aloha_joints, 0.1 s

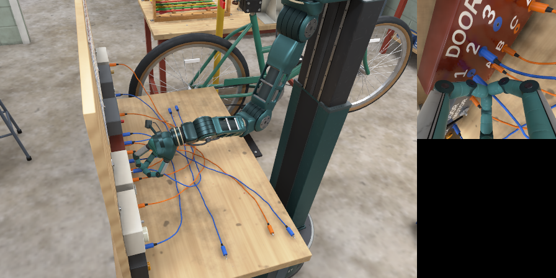R joints -18 17 97 142 43 35, 645 91 123, 63 -8 -78, -77 10 -63, 1, tips 0 -6 134, 9 5 137, -9 5 137. Torso joints 726. Base. Camera 796 858 938, -33 -67 -66, -91 41 5
[-0.308, 0.290, 1.698, 2.478, 0.742, 0.608, 0.00, 0.000, -0.006, 0.134, 0.009, 0.005, 0.137, -0.009, 0.005, 0.137, 0.726, 0.000, 0.000, 0.000]

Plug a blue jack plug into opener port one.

[-0.299, 0.309, 1.667, 2.482, 0.727, 0.608, 0.00, 0.000, 0.000, 0.130, -0.006, -0.003, 0.125, 0.005, -0.003, 0.126, 0.726, 0.000, 0.000, 0.000]
